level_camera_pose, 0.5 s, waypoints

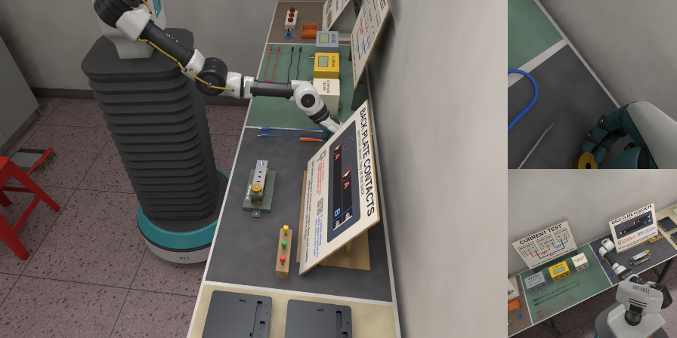R 232 860 926, -2 97 -24, 100 0 -9, 22, tips 15 26 124, 23 64 125, 6 63 124, -10 40 64, -21 39 58. Base. Camera 877, -4 71 70, 100 5 0
R558715481498597476600500491022t500500500i500500500m500500500r500500500l500500500 B500500500

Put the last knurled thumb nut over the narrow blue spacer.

R558709481498597476600500491007t501515496i499493498m499493497r500500496l501500496
